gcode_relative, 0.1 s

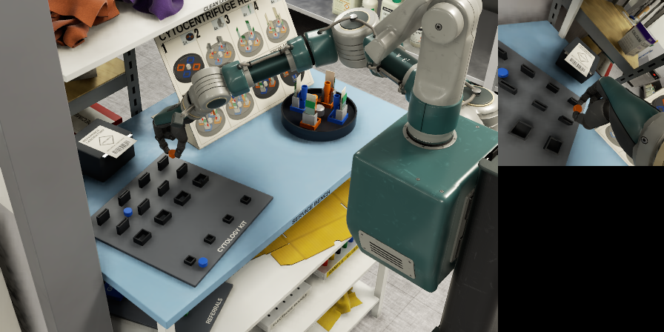R 677 -7 72, 0 1 -100, 97 22 0, 6, tips 15 31 124, 16 60 126, 6 44 67, -10 41 59, -21 40 53. Base. Camera -343 834 1113, 52 -56 -64, -74 -68 0

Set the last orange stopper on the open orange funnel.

G91 G1 X-5.2 Y-22.0 Z4.4 A0.0 B0.0 C0.0 S0.0
M100 (middle) 0.0 0.1 -1.2
M100 (ring) 0.1 0.8 -1.5
M100 (little) -0.2 0.6 -1.5
